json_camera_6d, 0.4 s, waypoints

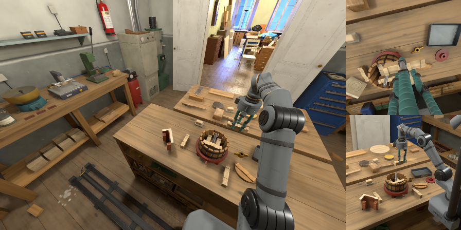R 402 73 720, 0 75 66, 100 -1 2, 38. Base. Camera 761, 0 -75 -66
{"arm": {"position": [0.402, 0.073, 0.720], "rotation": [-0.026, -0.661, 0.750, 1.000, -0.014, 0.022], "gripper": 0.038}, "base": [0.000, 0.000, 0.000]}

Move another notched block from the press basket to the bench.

{"arm": {"position": [0.458, 0.122, 0.766], "rotation": [-0.034, -0.660, 0.750, 0.999, -0.026, 0.023], "gripper": 0.029}, "base": [0.000, 0.000, 0.000]}
